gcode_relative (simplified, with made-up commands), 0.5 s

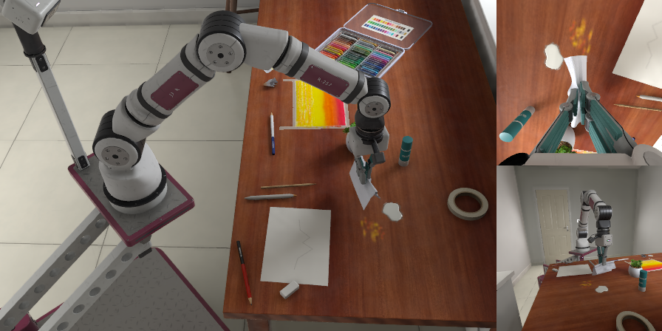R 754 -402 103, 0 0 -100, -88 48 0, 3. Camera -1 -1014 1162, 38 57 -73, 78 -62 -7

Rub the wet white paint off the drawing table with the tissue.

G91 G1 X-3.5 Y-55.9 Z-16.5 A0.0 B0.0 C0.0 S5.2
